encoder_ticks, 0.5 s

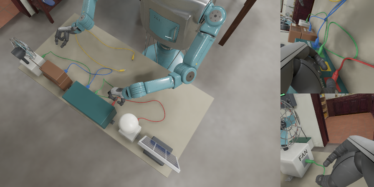R joints 32 59 -27 115 2 -85 143, 582 -455 867, 79 0 -62, 0 -100 0, 12, tips 15 28 124, 15 67 126, 7 44 74. L joints 67 8 -39 66 56 -67 -68, 670 25 824, 46 0 -89, 0 100 0, 13, tips 18 -27 107, 17 -67 108, 6 -44 74. Torso joints 204. Base. Camera 859 312 1841, -29 -18 -94, -57 82 1
2413,2717,1737,3357,2068,1086,3670,12,15,28,124,15,67,126,7,44,74,2810,2134,1609,2803,2686,1281,1278,13,18,-27,107,17,-67,108,6,-44,74,204,0,0,2048

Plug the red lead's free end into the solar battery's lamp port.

2413,2717,1737,3356,2068,1086,3670,12,14,28,125,15,67,126,7,44,74,2812,2122,1608,2775,2686,1294,1266,12,18,-28,106,17,-66,108,6,-44,74,204,0,0,2048
